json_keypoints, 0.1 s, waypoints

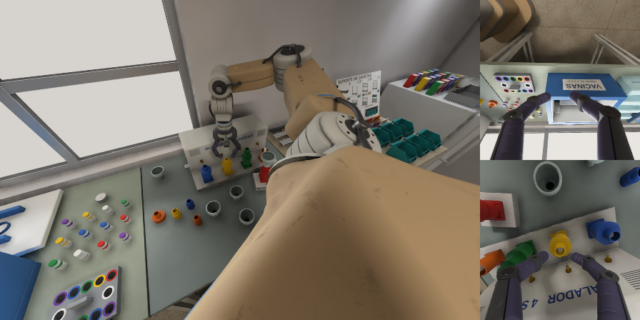R 347 -482 131, 0 0 -100, 82 57 0, 36, tips 0 -27 146, 0 26 146. L 411 380 222, 36 -22 -91, 52 85 0, 30, tips 0 24 146, 0 -23 146. Base. Head -61 45. Camera 56 -71 611, 34 -61 -71, -88 -48 0
{"right": {"points": [346.8, -482.6, 250.7, 324.0, -498.3, 130.7, 369.7, -466.5, 130.8], "thumb": [0.0, -26.6, 145.9], "index": [0.0, 25.7, 146.2]}, "left": {"points": [367.7, 405.7, 331.3, 424.0, 401.0, 222.5, 397.8, 358.4, 222.3], "thumb": [0.0, 24.1, 146.2], "index": [0.0, -22.6, 146.1]}, "base": [0.0, 0.0, 0.000], "head": [-1.069, 0.794]}

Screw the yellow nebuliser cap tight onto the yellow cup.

{"right": {"points": [346.8, -483.3, 233.3, 325.9, -497.7, 113.3, 367.8, -468.6, 113.4], "thumb": [0.0, -22.6, 145.9], "index": [0.0, 21.8, 146.2]}, "left": {"points": [366.7, 406.8, 330.4, 423.8, 401.2, 222.1, 397.9, 358.9, 222.0], "index": [0.0, -22.2, 146.1]}, "head": [-1.051, 0.794]}
